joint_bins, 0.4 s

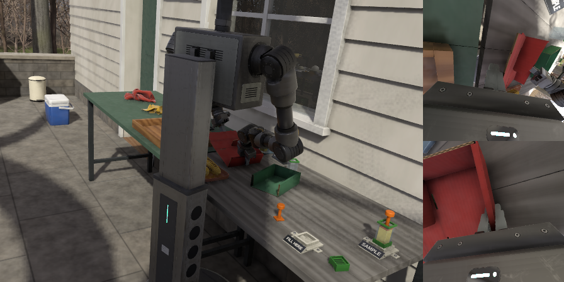R joints 22 5 -72 87 -8 -68 102, 415 71 19, 42 23 -88, -24 -90 -35, 9. L joints 60 46 -91 72 -52 22 100, 494 299 81, -8 -57 -82, -21 -79 57, 0. Torso joints 921. Base. Camera -1098 -1022 724, 71 63 -31, 68 -72 9

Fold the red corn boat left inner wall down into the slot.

133 97 138 96 112 78 114 0 109 138 143 136 149 142 129 0 128 128 128 128
